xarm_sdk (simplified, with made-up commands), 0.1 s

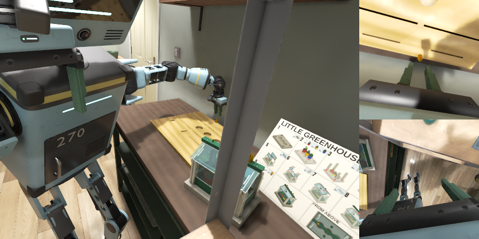R 367 -228 467, 0 0 -100, 0 -100 0, 110. L 318 797 90, 8 13 -99, -87 50 0, 30. Base. Camera 657 -350 600, -43 79 -44, 86 50 7
right.set_servo_cartesian([366.8, -227.9, 466.6, -180.0, 0.0, 0.0])
right.set_gripper_position(850)
left.set_servo_cartesian([317.8, 796.9, 89.8, -179.7, 9.0, -119.9])
left.set_gripper_position(233)
base.move(0.0, 0.0, 0.0)

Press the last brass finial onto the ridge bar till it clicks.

right.set_servo_cartesian([366.7, -228.0, 466.6, -180.0, 0.0, 0.0])
left.set_servo_cartesian([318.3, 796.4, 90.1, -179.8, 9.1, -119.8])
